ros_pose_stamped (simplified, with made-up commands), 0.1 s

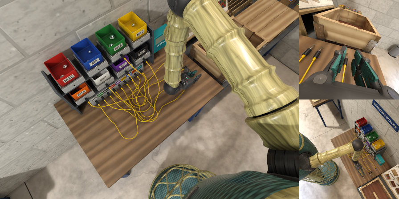R 507 -552 67, -11 -89 -44, -99 12 0, 25. Camera 306 33 984, 29 -28 -92, -72 -70 -2
pose: {position: {x: 0.5071, y: -0.5524, z: 0.0668}, orientation: {x: 0.562, y: -0.636, z: 0.351, w: 0.397}}
gripper: {position: 0.0247}

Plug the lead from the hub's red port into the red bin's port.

pose: {position: {x: 0.5073, y: -0.5527, z: 0.0643}, orientation: {x: 0.563, y: -0.636, z: 0.350, w: 0.395}}
